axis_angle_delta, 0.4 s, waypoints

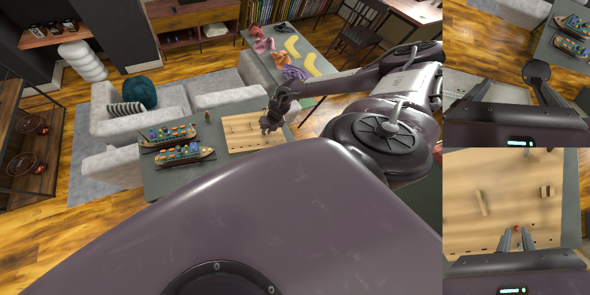R 337 -461 51, 1 0 -100, -44 -90 0, 22. L 348 382 500, 0 0 -100, 0 -100 0, 110. Base. Head -31 65. Camera 106 -33 741, 36 -22 -90, -52 -85 0

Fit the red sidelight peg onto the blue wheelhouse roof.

right position: 0.1 0.0 -1.8; rotation: 0.06 0.20 -0.98 0.5
left position: 0.0 0.0 0.0; rotation: -0.64 -0.77 0.00 0.1
base: 0.0 0.0 0.0
